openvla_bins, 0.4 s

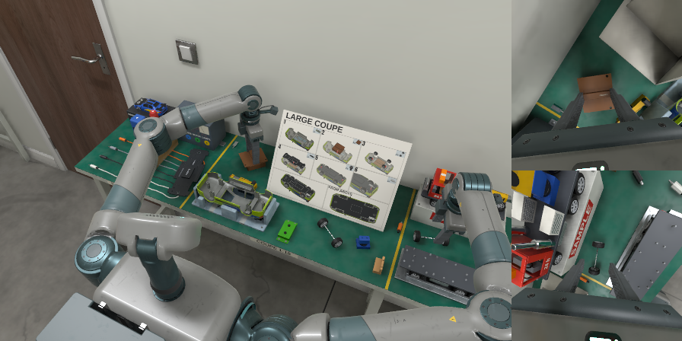R 546 177 1182, 7 53 85, -18 84 -51, 60. L -11 -60 1500, 4 69 72, 33 67 -66, 63. Base. Camera 1880, -4 -69 -72

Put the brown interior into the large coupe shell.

128 128 128 128 128 128 119 119 115 79 131 176 178 113 128 128 128
